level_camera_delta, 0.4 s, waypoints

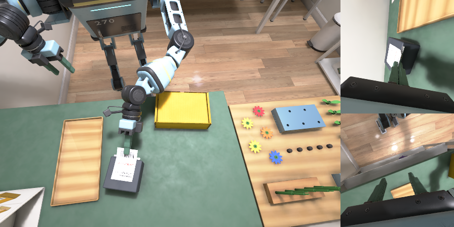R -407 538 423, 18 98 -2, 98 -18 3, 60. L -138 614 122, -12 49 -86, 7 87 49, 0. Base. Camera 707, 3 91 41, 100 -4 0

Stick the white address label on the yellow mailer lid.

R500500500 L499472497499500500500 B500500500
